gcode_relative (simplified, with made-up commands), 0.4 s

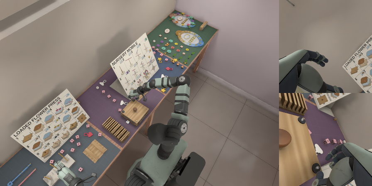R 493 -319 79, 0 0 -100, 86 50 0, 19, tips 14 17 90, 14 61 92, 6 36 62, -8 34 55. L 421 368 386, 71 0 -71, -71 -1 -71, 63, tips 12 -1 105, 20 -77 105, 5 -77 106, -8 -34 55. Base. Camera 31 314 1407, 29 -45 -84, -80 -59 4

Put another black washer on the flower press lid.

T1 G91 G1 X0.0 Y-0.3 Z8.2 A0.0 B0.0 C0.0 S19.8
T2 G91 G1 X0.0 Y0.0 Z0.0 A0.0 B0.0 C0.0 S63.3
